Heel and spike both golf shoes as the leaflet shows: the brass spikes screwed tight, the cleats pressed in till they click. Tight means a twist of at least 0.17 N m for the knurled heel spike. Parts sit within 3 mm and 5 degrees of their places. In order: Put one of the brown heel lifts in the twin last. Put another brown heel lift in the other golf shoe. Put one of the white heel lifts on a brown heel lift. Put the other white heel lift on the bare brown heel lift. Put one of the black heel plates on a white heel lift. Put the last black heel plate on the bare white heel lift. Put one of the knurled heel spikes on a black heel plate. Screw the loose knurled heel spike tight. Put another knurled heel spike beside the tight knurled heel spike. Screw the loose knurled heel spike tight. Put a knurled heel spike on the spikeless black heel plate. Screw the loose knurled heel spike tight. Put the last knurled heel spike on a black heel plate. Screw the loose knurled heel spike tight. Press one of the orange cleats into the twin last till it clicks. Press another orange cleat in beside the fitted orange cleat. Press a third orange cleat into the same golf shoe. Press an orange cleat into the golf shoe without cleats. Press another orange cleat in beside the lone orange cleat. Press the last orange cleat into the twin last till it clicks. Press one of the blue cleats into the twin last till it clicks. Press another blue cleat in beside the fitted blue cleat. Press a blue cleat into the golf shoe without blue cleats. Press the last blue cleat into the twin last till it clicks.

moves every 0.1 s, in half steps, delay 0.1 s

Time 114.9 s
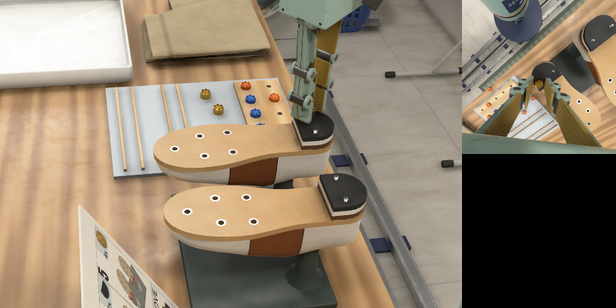C538 R540667501500600500444500417029e631507494

hold
R500500500500502500481
hold
hold
hold
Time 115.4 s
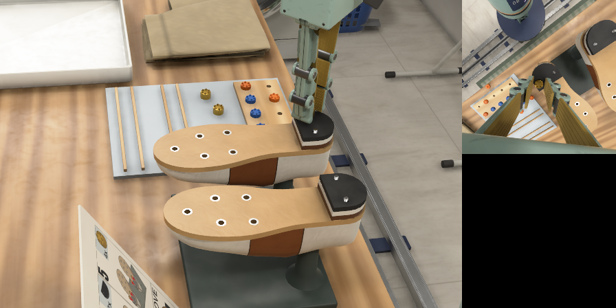C538 R540667502500600500445500416025e631507494

hold
hold
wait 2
R500500500500534500500
R500500500500568500500
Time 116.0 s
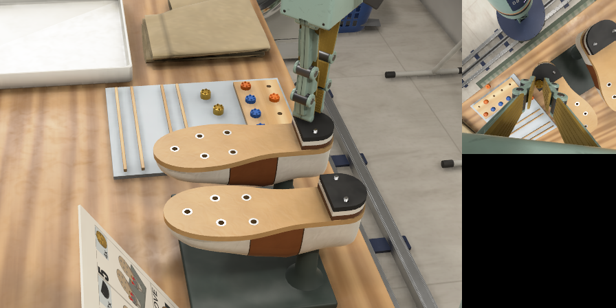C538 R540667502500600500445500416021e631507494

R500500500500582500500
R500500500500582500500
R500500500500582500500
R500500500500584500500
